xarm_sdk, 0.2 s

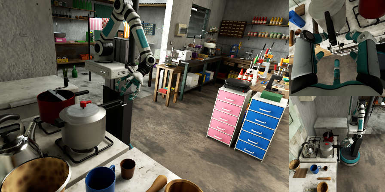R 256 465 190, 77 0 -64, -61 -31 -73, 84, tips 0 -50 146, 47 -16 147, 30 41 147, -29 41 147, -47 -15 147. Camera 903 1141 552, -72 -59 -37, -66 75 9
arm.set_servo_cartesian([255.7, 464.9, 190.3, -131.1, -13.9, -78.0])
arm.set_gripper_position(454)
arm.move_thumb(0.0, -50.3, 146.4)
arm.move_index(47.3, -15.5, 146.9)
arm.move_middle(29.6, 40.5, 146.6)
arm.move_ring(-29.2, 40.8, 146.5)
arm.move_little(-47.1, -15.4, 146.7)

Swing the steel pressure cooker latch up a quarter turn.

arm.set_servo_cartesian([256.5, 465.6, 189.8, -131.2, -13.8, -78.1])
arm.set_gripper_position(455)
arm.move_thumb(0.0, -50.8, 146.6)
arm.move_index(47.2, -15.4, 147.0)
arm.move_middle(29.7, 40.5, 146.8)
arm.move_ring(-29.1, 40.7, 146.5)
arm.move_little(-47.2, -15.5, 146.8)
